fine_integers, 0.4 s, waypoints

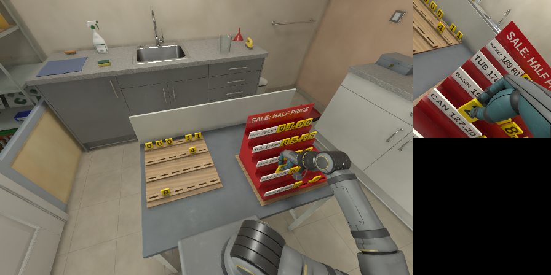R 299 -271 165, 7 0 -100, 100 1 7, 2, tips 13 31 105, 18 46 106, 3 46 106. Base. Head -17 46. Camera 16 135 730, 67 -20 -72, -28 -96 0
29885,-27077,16496,21835,21954,783,220,1331,3111,10521,1772,4567,10604,311,4617,10551,0,0,0,-2883,7992

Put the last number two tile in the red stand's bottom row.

25839,-39863,12028,21863,21973,616,0,1464,3823,10316,1776,4115,10483,326,4387,10453,1,-12,-1,-2897,7992
